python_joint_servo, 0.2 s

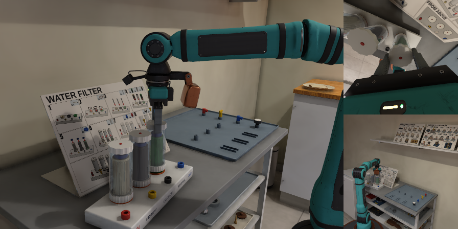R joints -27 -8 104 0 85 164, 513 234 182, 0 0 -100, 68 -73 0, 58. Camera 10 891 461, 54 -79 -28, -82 -57 4
arm.servo_j([-0.477, -0.147, 1.814, 0.000, 1.477, 2.868])
arm.gripper.move(0.058)

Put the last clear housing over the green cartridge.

arm.servo_j([-0.476, -0.147, 1.816, 0.000, 1.476, 2.931])
arm.gripper.move(0.073)
